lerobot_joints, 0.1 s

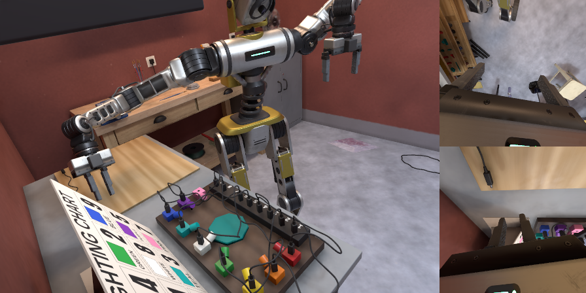R joints 123 126 -114 93 -89 72 118, 260 -618 99, 48 8 -87, -45 88 -16, 28. L joints -12 127 34 140 -53 73 -120, 262 219 261, 0 0 -100, 0 100 0, 110. Torso joints 464. Base. Camera 974 -459 524, -85 25 -47, 35 92 -15
{"right_j1.pos": 122.7, "right_j2.pos": 125.7, "right_j3.pos": -113.7, "right_j4.pos": 92.6, "right_j5.pos": -89.3, "right_j6.pos": 72.2, "right_j7.pos": 118.4, "right_grip.pos": 25, "left_j1.pos": -12.2, "left_j2.pos": 127.4, "left_j3.pos": 34.0, "left_j4.pos": 139.8, "left_j5.pos": -52.7, "left_j6.pos": 73.3, "left_j7.pos": -120.4, "left_grip.pos": 100, "t1.pos": 464.4, "forward.pos": 0.0, "left.pos": 0.0, "turn_left.pos": 0.0}

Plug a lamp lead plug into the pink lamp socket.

{"right_j1.pos": 126.4, "right_j2.pos": 122.6, "right_j3.pos": -116.2, "right_j4.pos": 75.3, "right_j5.pos": -82.2, "right_j6.pos": 75.4, "right_j7.pos": 111.8, "right_grip.pos": 25, "left_j1.pos": -12.3, "left_j2.pos": 127.4, "left_j3.pos": 34.0, "left_j4.pos": 139.8, "left_j5.pos": -52.8, "left_j6.pos": 73.3, "left_j7.pos": -120.4, "left_grip.pos": 100, "t1.pos": 464.6, "forward.pos": 0.0, "left.pos": 0.0, "turn_left.pos": 0.0}
